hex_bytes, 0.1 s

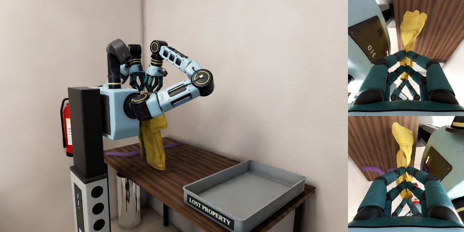R -114 99 1233, -19 96 18, -76 -3 -64, 0, tips 18 -7 132, 19 9 132, -19 6 131, -19 -5 131. L -192 96 1328, 14 96 -23, 77 4 64, 0, tips 18 9 131, 19 -8 132, -19 -8 131, -19 3 131. Base. Camera 562, 0 18 98, 100 0 0

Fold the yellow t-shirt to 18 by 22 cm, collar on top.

800800800800800800FFF800800800800800800800800800800800800800800800800800800FFF800800800800800800800800800800800800800800800
